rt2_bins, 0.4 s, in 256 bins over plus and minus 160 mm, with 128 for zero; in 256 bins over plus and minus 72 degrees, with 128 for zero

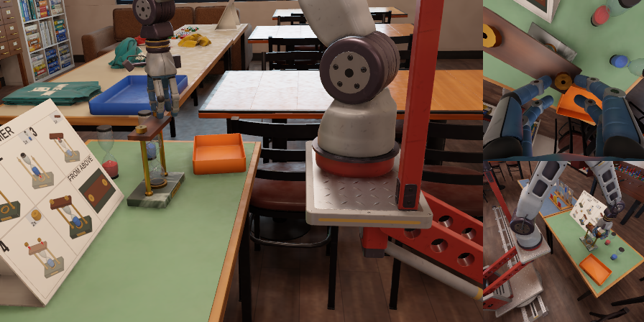R 719 -209 987, 0 0 -100, 51 -86 0, 34, tips 18 -25 147, 18 25 147, -18 25 147, -18 -25 146. Base. Camera 369 939 1337, 12 -91 -39, -99 -12 -3

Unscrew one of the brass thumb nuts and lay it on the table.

0 129 140 128 128 128 38 186 128 128 128 128 128 128 128 128 128 128 128 128 128 128 128
